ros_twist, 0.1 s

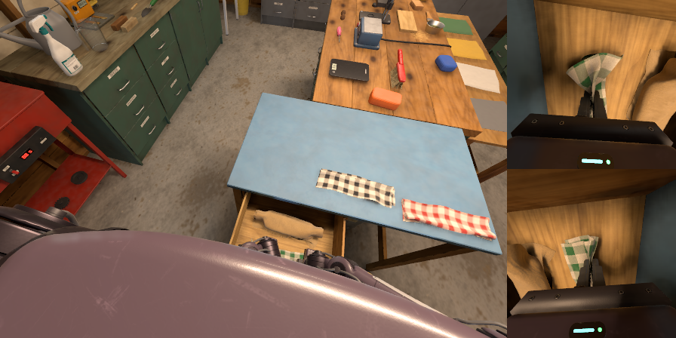R 255 -146 747, 11 0 -99, -99 0 -11, 4. L 255 3 747, 10 0 -100, 100 0 10, 4. Base. Camera 118 17 1619, 50 14 -86, 27 -96 0

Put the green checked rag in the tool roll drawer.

right_twist: {linear: {x: -0.005, y: -0.007, z: 0.006}, angular: {x: 0.00, y: 0.00, z: 0.00}}
right_gripper: {position: 0.016}
left_twist: {linear: {x: 0.000, y: 0.000, z: 0.000}, angular: {x: 0.00, y: 0.00, z: 0.00}}
left_gripper: {position: 0.016}
cmd_vel: {linear: {x: 0.000, y: 0.000}, angular: {z: 0.00}}
